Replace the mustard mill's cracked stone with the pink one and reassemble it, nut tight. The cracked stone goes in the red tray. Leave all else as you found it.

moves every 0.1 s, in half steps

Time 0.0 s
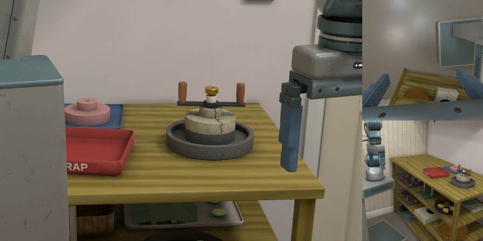C518 R539560405500600500406500466110e453483414

hold
B505500496
B517500484
B532499468
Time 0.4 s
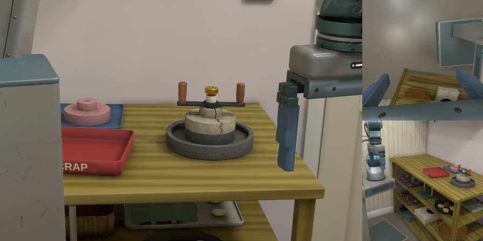C518 R538561405500600500406500467110e452483416

B546498453
R500500502 B555497445
R500500500 B559497444
B556497447
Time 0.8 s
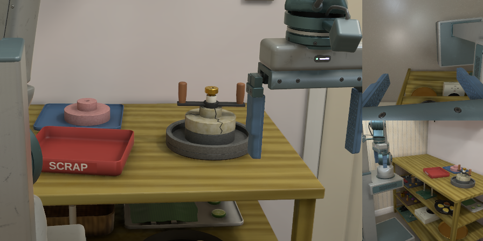C518 R531560413500600500401500483110e448483435

B547498456
B533499469
B517499485
R500500498
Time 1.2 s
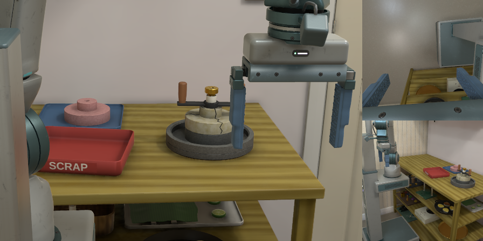C518 R527560417500600500400500491110e446483448

hold
hold
hold
hold
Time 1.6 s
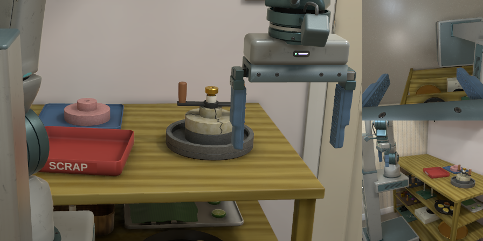C518 R527560417500600500400500491110e446483448

hold
R499502518500512500460 B500500500
R497504540500526500460
R494506572500544500460
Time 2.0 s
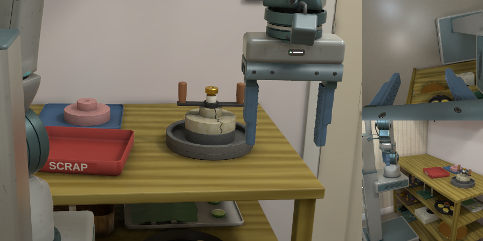C518 R527561422500600500400500503064e445483449

R492508596500558500472
R492510610500568500500
R493510614500570500500
R493512614502572500500
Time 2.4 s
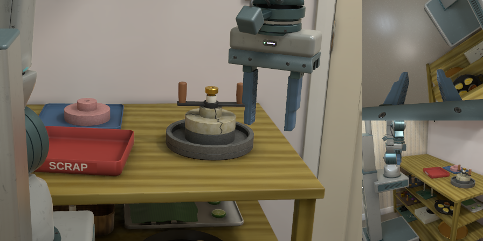C518 R526563445500600499413500549046e441482454

R492510612502572500500
R492510612502572500500
R492510612500572500500
R494510612500572500500
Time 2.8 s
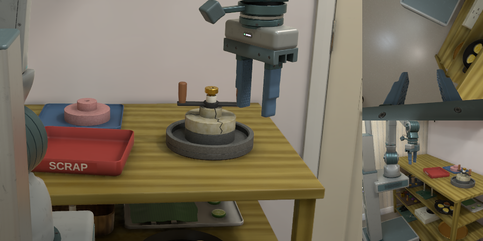C518 R524565466500600500443500582046e439482457

R494510612502572500500
R494510612502572500500
R492510610500572500500
R492510612500572500500
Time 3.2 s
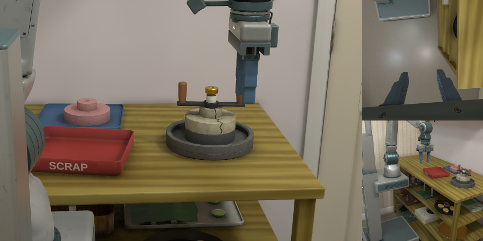C518 R523567492500600499498501600046e444483459

R492510612502572500500
R494510612502572500500e546510516
R494510610502570500500e552514519
R494510610502572500500
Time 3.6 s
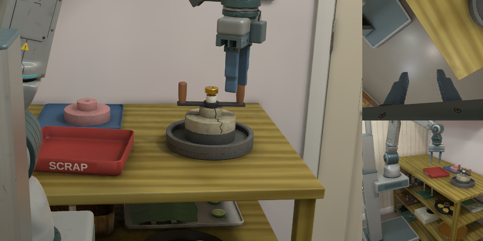C518 R522569513500600500541500591046e453485463

R492510612500572500500
R492510612500572500500
R494510612502572500500
R494508612502572498500
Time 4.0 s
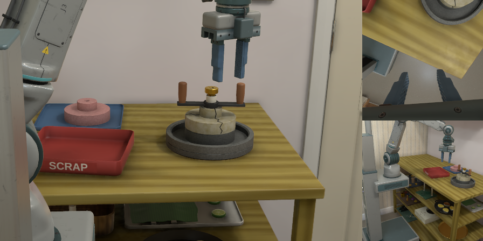C518 R520571536499600500581501559046e463489473

R494510612500572500500
R494510612500572500500e537536571
R494510612500572500500e532540574
R494510612502570500500e523546579
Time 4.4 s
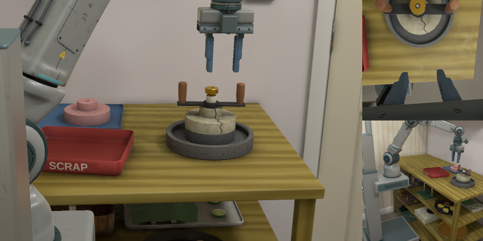C518 R519574563500600499600500505046e471497488

R492510608502568500500e517550582
R494512586500556500500e511544567
R496514562500542500500
R498516548500532500500
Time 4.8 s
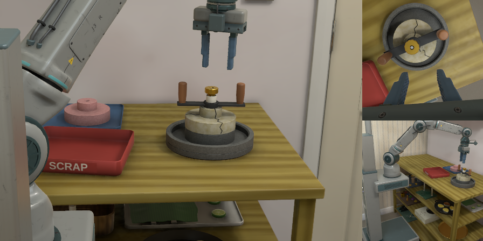C518 R517577580500600500595500469046e474506503

R498518548502530500500e476528557
R499524540502524500500e460524560
R497528530500518498500e461518550
R500522514e479512527
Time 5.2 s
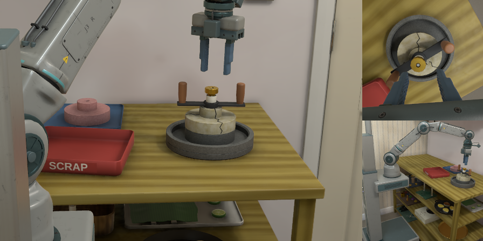C518 R517582587500600500589500454046e468512514

Re492504511
hold
hold
R498514502500492500500
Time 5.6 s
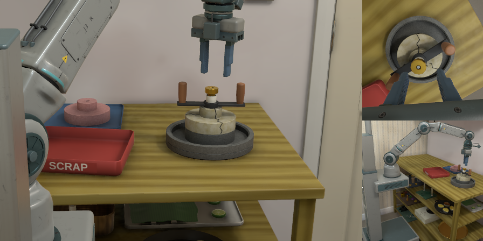C518 R517582588500600500589500454046e467512515

R493530505500484500500
R491544507500482500500
R491546507500482500500
R495538503
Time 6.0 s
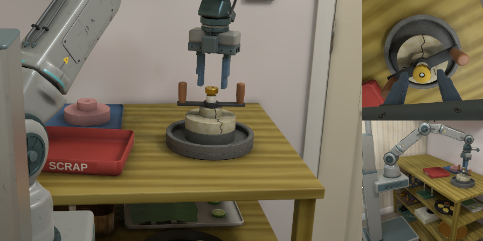C518 R515591589500600499594500466046e467514517

R500524500
hold
R500502498
hold
hold
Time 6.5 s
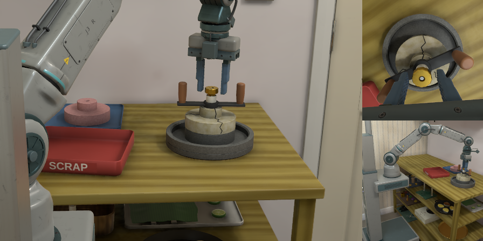C518 R516593589500600500594500466046e468514517

R500500500500500500460
R500500500500500500460
R500500500500500500460
R502500500500500500490
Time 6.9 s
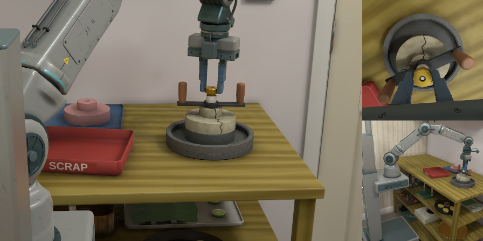C518 R515593589500600500594500466030e468514517

R502500500500494500490
R502500500502470500490
R502500500502442500500
R500500500502414498500
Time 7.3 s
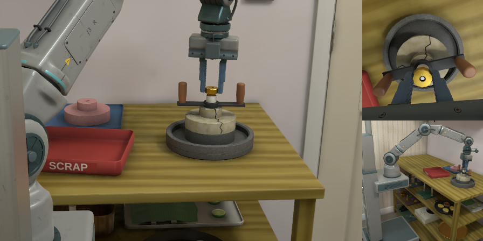C518 R515593589500600499600500494030e469514517

R500500500502394498500
R500500500502386498500e525500482
R500500500502384498500
R502500500502384498500
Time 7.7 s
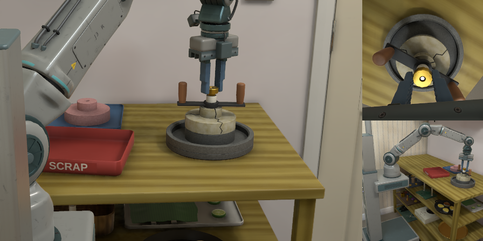C518 R515593589500600499573501568030e473515514

R502500500502384498500
R500500500502384498500
R500500500504384499500
R500500498504384501500e526502480
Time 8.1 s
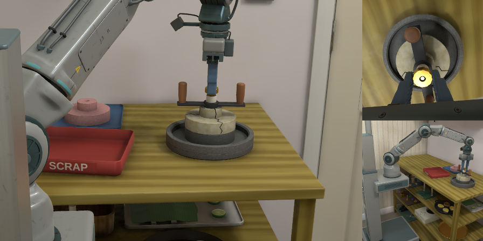C518 R515593589500600499498501600030e477516512

R500500498504384501500
R500500498504384501500
R500500498504384501500
R500500498504384501500e528508480
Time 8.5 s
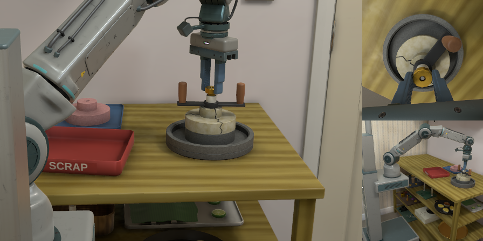C518 R515594589501600499432501573030e481517510

R500500498504384501500
R500498498504384503500
R502498498502384502500
R502498498502384502500
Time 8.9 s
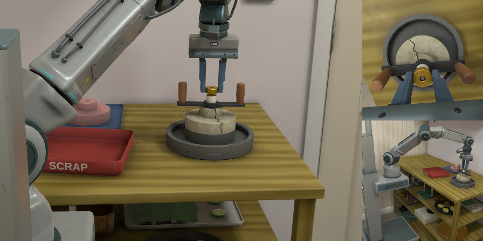C518 R515594589501600499400501499030e486519507

R502498498502386502500e529514484
R502498498502386502500
R503498496500384502500
R503498496500384502500
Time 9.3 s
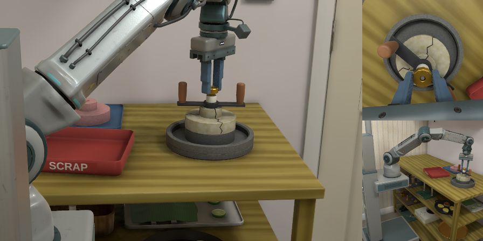C518 R515594589501600500442500419030e491522505

R503498496500384500500e524520492
R505498497500384500500
R505498497500384500500
R505498497500386500500
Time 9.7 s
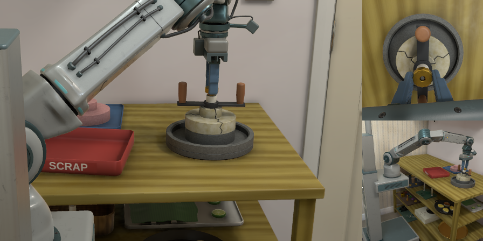C518 R515594589500600500521500402030e495526503

R505498497500386500500e519520495
R505496497500384498500
R505496497500386498500
R505496497500402498500e515518496
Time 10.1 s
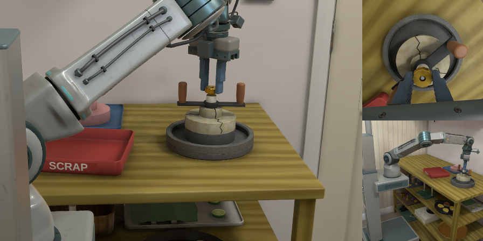C518 R515594589499600500586500449030e498529502

R504496499500422498500
R504496499500456498500
R504496499500484498500
hold
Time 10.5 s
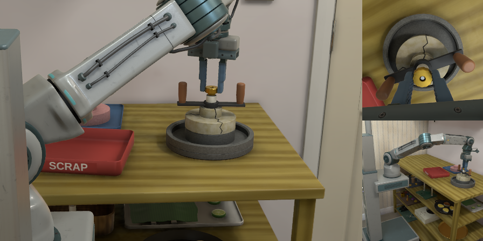C518 R515594589499600500597501474030e500532502

hold
R505496497500500498512
hold
hold
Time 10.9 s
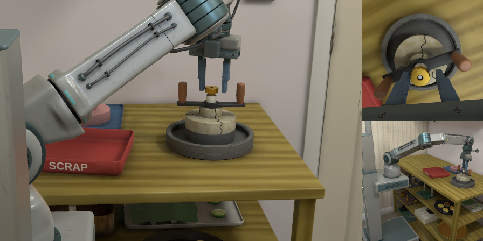C518 R516593588500600500597500474042e500532502

hold
R498500502500506500500
R498500502500530500500
R498500502500558500500
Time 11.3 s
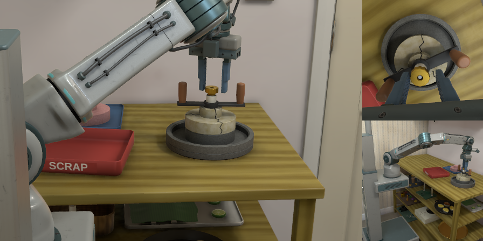C518 R516593589500600500592500461042e499531502

R498500502500586500500
R500500500500606500500e489484502
R500498500500614500500
R500500500500616502500
